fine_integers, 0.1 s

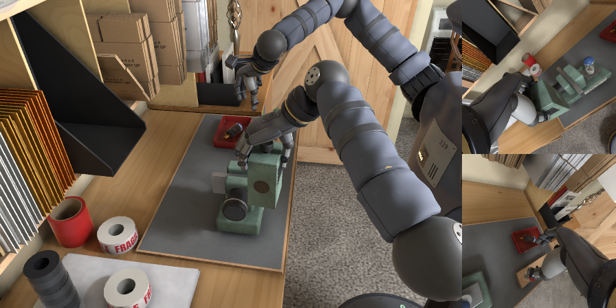R 549 -256 228, 0 0 -100, 48 -88 0, 60, tips 15 10 125, 24 84 125, 6 84 125, -10 40 66, -21 40 59. L 503 92 277, 0 0 -100, -97 25 0, 53, tips 16 -13 124, 21 -81 125, 4 -82 125, -13 -82 122, -28 -81 109. Base. Camera 520 702 751, 7 -80 -60, -100 -6 -4
54919,-25627,22755,-30405,-7802,25,5955,1504,953,12455,2373,8412,12526,624,8405,12522,-973,4022,6585,-2105,3958,5909,50266,9247,27688,19244,-24799,-45,5309,1571,-1343,12445,2103,-8136,12516,406,-8169,12533,-1267,-8169,12176,-2762,-8121,10949,0,0,0

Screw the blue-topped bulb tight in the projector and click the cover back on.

54978,-29858,22936,-29699,-10163,31,6000,1442,898,12474,2370,8432,12526,620,8423,12525,-975,4021,6593,-2076,3955,5908,51394,4425,28173,19567,-24544,-47,3822,1992,-6838,10042,2032,-4921,11710,454,-6370,12120,-1215,-7373,12134,-2681,-7963,10960,-19,1,-4
